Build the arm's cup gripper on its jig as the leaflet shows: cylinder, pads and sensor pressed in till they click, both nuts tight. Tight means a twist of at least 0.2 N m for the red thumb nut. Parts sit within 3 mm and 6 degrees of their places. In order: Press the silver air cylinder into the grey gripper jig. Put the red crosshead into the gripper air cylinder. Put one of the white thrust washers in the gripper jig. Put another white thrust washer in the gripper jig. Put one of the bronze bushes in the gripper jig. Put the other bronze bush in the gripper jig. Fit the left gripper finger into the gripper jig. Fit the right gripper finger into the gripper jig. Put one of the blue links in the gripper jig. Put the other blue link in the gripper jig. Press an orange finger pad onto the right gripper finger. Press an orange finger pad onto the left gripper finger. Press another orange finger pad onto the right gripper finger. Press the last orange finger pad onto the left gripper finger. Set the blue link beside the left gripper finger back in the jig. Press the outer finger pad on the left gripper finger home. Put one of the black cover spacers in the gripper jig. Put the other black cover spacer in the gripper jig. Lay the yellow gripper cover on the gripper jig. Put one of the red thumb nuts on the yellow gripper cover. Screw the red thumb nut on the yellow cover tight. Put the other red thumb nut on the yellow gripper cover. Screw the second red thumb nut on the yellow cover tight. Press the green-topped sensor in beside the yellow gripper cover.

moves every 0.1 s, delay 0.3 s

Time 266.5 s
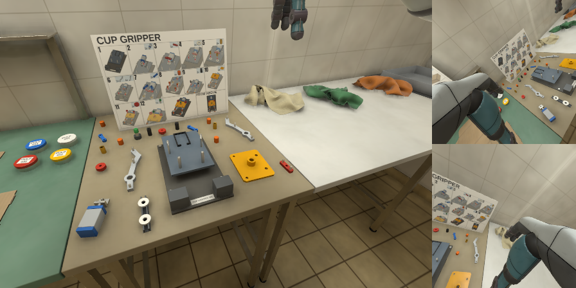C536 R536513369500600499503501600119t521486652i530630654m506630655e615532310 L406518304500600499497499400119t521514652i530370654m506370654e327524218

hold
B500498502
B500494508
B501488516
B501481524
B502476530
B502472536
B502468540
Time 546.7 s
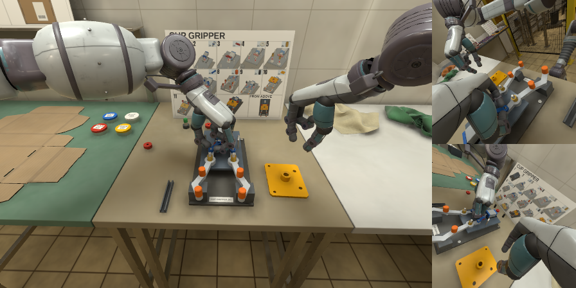C536 R551570348500600499453501588011t521536653i523579655m508555593e658522260 L497586359497600495409499541000t524458633i528429635m509446580e385523313

L500498499500503500500
L500495499500505500500
L501493500
L501493501500500500500t500497499i500504499
L500493500500497500500
L500494500500496500500
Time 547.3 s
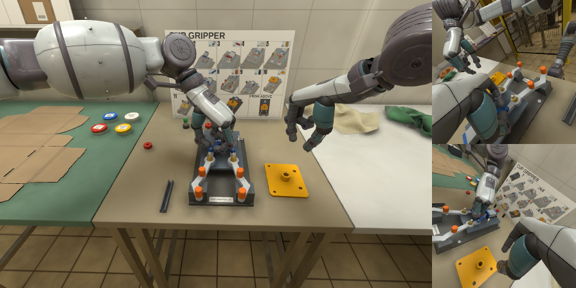C536 R551570348500600499453501588011t521536653i523579655m508555593e658522260 L497586359497600495410499544000t525457633i528430635m509444578e386523314

L500496500500497500500t500496499
Le499503500
Lt499498500i500501500m500501502
Lm500501504
Lm500501505
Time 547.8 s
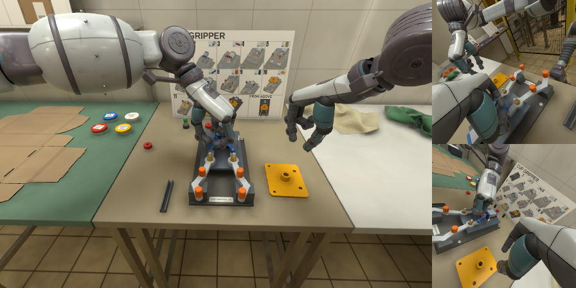C536 R551570349500600499453501588011t521536653i523579655m508555593e658522261 L497582359497600495409500540000t525456633i527431635m509444578e385521313

L500500500t500499499
L500497500
L500494500
L500490500
L500488499m500500501
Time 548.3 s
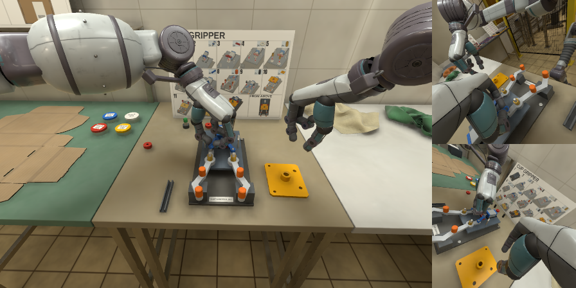C536 R551570348500600499453501588011t521536653i523579655m508555593e658522261 L497582359497600495408499540000t524456633i527431635m509445583e385522313

L500484499
L500481500
L500480500
L499484500
L493495501500496501500
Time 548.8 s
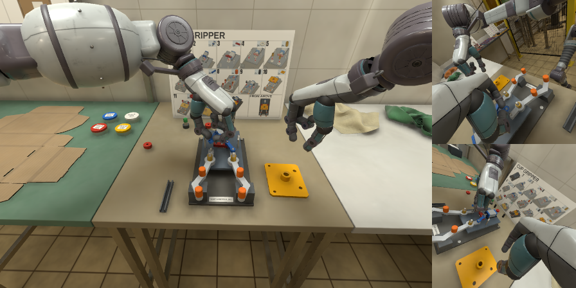C536 R551570348500600499453501588011t521536653i523579655m508555593e658522260 L497576358497600495408500540000t524456633i527431635m509445584e385519312

L484506503500492501500
L472515504500488500500
L463521505500485500500
L457524506501482501500e462511474
L456525505501481501500
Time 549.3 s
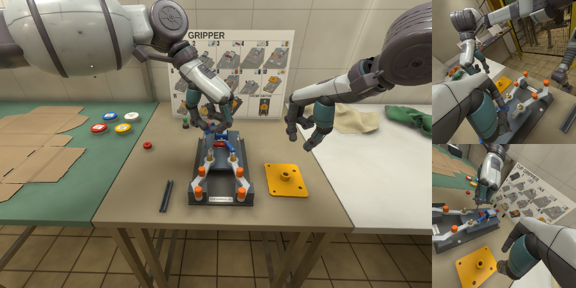C536 R551570348500600499453501588011t521536653i523579655m508555593e658522260 L494571359496600495406498535000t524456633i527431635m509445585e382516310

L458524505500481501500
L462522505500483501500t500498499i500502498
L471516504500487501500t500497499i500503498m500500498
L481511503500492501500m500500497
L491505502501496501500
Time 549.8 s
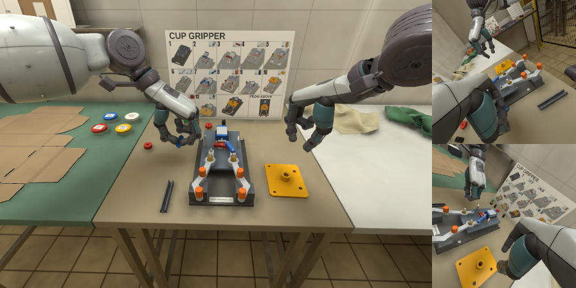C536 R551570349500600499453501588011t521536653i523579655m508555593e658522261 L472585362497600494400497503000t524456633i527431635m509445585e364521297

Lt500499499i500501499m500500499
L500500500m500500501
Lm500500502
Lm500500503
hold
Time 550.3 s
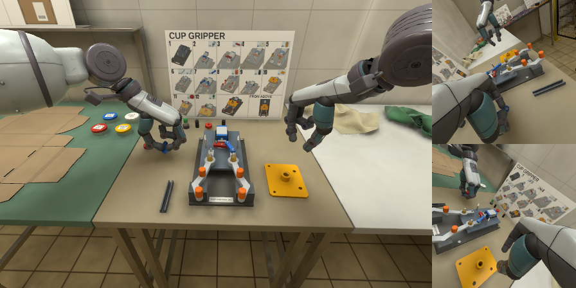C536 R551570349500600499453501588011t521536653i523579655m508555593e658522260 L463590363496600494401496489000t524456633i527431635m509445582e358522291

L500502500
L500505500
L500508500
L500509500
L500510500
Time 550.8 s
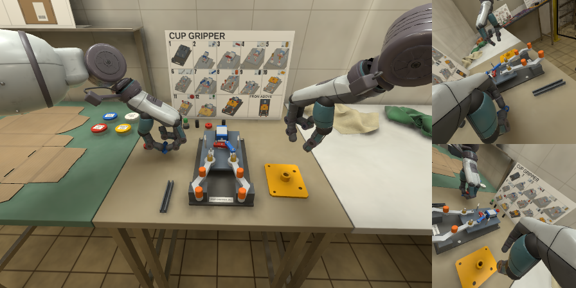C536 R551570349500600499453501588011t521536653i523579655m508555593e658522261 L463590363496600494401496489000t524456633i527431635m509445585e358522291

L500510500
L500510500
L500510500
L500509500
L500509500
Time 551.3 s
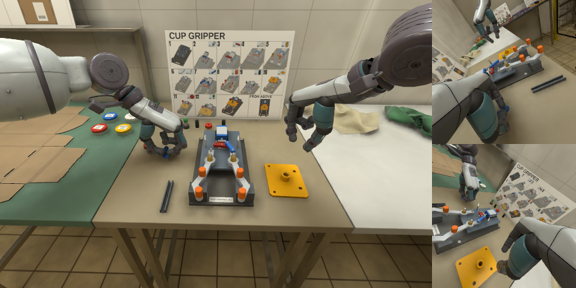C536 R551570349500600499453501588011t521536653i523579655m508555593e658522261 L463595363496600494401496489000t524456633i527431635m509445585e358523291

L500506500
hold
L500505500i500502500
Lt500498501m500500499
Li501503499m500500498
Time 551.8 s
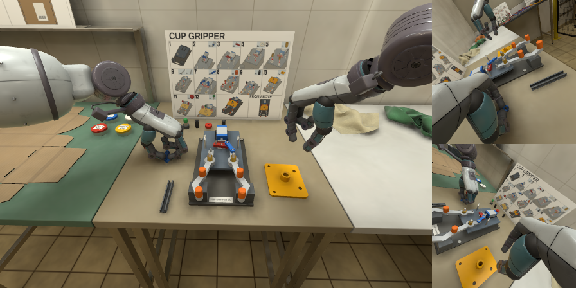C536 R551570349500600499453501588011t521536653i523579655m508555593e658522261 L463599364496600495401496489000t524456632i527431634m509445585e358525292

Lt500499500i500502499m500500499
Lt500501500i500500499m500500501
hold
Lt500502500i500499499
Li500499500
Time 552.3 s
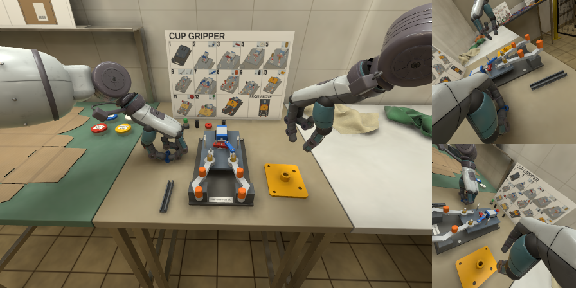C536 R551570349500600499453501588011t521536653i523579655m508555593e658522261 L463599363496600495401496489000t524456632i527430635m509445583e358525292

Lt500502500i500498501
Lt500505501i499495501
Lt500505500i499494501
Lt500502500i499494501
Lt500499500i499495502
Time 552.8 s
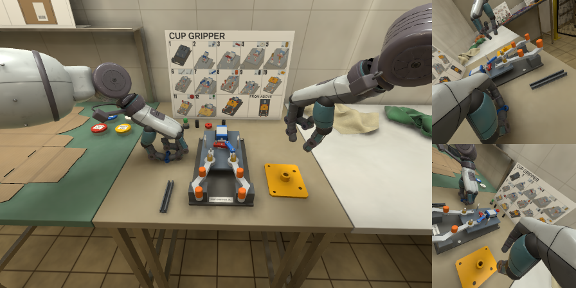C536 R551570349500600499453501588011t521536653i523579655m508555593e658522261 L463599363496600494401496489000t524458631i527429634m509445585e358525292

L500501500
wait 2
L500496502
L499490503500500499500t500501500i499495502m500500501
L499483505500500498500t500502501i499496501m500501504
L499480507500500498500i500499500m500501506e500501500
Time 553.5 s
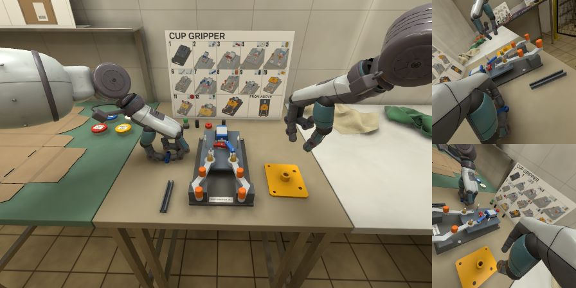C536 R551570349500600499453501588011t521536653i523579655m508555593e658522261 L463599363496600494401496489005t523461632i527424634m509445585e358525292

L499482506500501498500m500500505e501499501
L499488504m500500504e501499501
Le500499500
hold
L500499500
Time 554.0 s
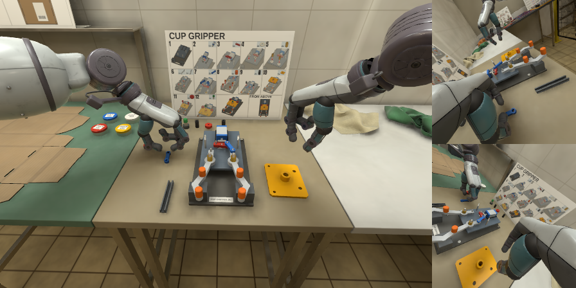C536 R551570349500600499453501588011t521536653i523579655m508555593e658522261 L463591366499600494401499490009t523463633i526420636m509446590e358524291

hold
L500501499
L501507497
L501514495500499500500
L500518494
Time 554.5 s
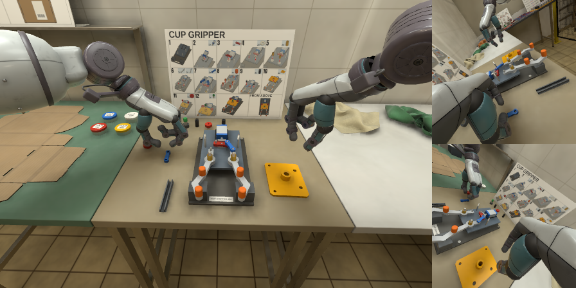C536 R551569348500600499453501588011t521536653i523579655m508555593e658521260 L463589366500600494401499490009t523463633i526420636m509446593e358523291

L500519494
L500516496
L500513498
hold
L500504500t501501500
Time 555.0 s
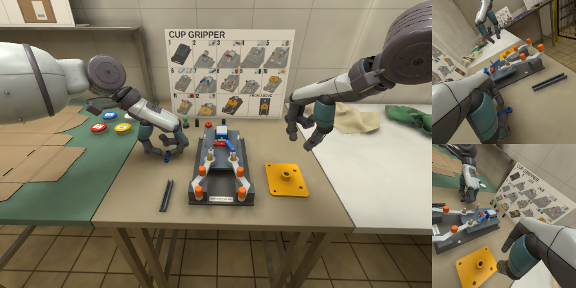C536 R551569348500600499453501588011t521536653i523579655m508555593e658521260 L463596364500600494401499489009t523463633i526420636m509446593e357525290

Lt501499501i500501501
Lt500496501i500504501
hold
Lt500496500i500504501
Li500504501
Lt500498500i500504501
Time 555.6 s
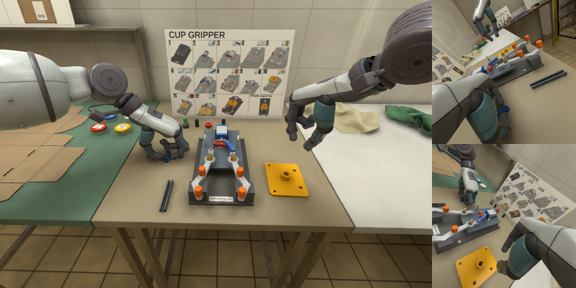C536 R551569348500600499453501588011t521536653i523579655m508555593e658522261 L463598363500600495401499489007t524461633i526423635m509446593e357526291

Lt500497500i500504501
Lt500497500i500504501
Lt500501500i500499500
Lt501499499i500501499m500500498
Lt501497498i501502498m500501496
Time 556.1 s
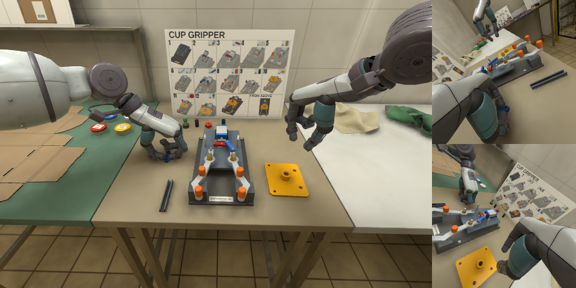C536 R551569348500600499453501588011t521536653i523579655m508555593e658522261 L463598363500600495401499489000t524457633i527429635m509446593e357526291

hold
Li500503499m500500496
Li500503500m500500496
hold
L499502500m500500496
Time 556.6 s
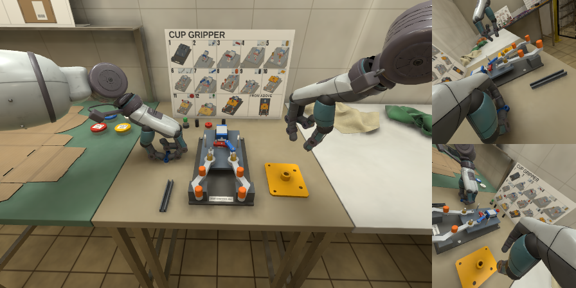C536 R551569348500600499453501588011t521536653i523579655m508555593e658521260 L463599363500600495401499489000t524456632i528430634m509447589e357526291

L499499500
L500494500m500500496
L501490500
L501486500t500496499i500504498m500499497
L500484499
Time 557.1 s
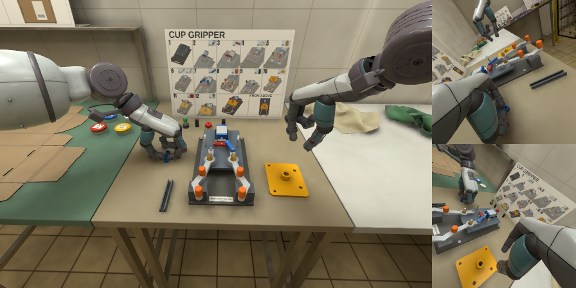C536 R551569348500600499453501588011t521536653i523579655m508555593e658521260 L463598363500600494401499489000t524456632i527430635m509447583e357526290

L500480500
L500471500i501504499m500498499
L502462500
L511459498500504500500e507487505
L523463497500508500500e515490514
